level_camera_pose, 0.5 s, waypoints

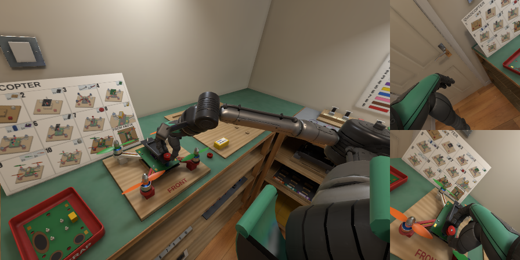R -52 330 386, -4 100 5, -71 -7 70, 29, tips 15 25 124, 23 69 125, 6 69 125, -10 40 64, -21 39 56. L -464 216 -38, -1 100 1, 71 1 -71, 96, tips 15 12 123, 21 -106 124, 4 -106 125, -13 -107 122, -28 -104 102. Base. Head -46 26. Camera 1302, 5 52 85, 99 -10 0
R487582347496600505429493570029t500500500i500500500m500500500r500500500l500500500 L384554241499600501571501429096t500500500i500500500m500500500r500500500l500500500 B500500500 E500500

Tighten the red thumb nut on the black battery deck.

R487583347493600498402492483029t500499501r500500502l501499502 E501500
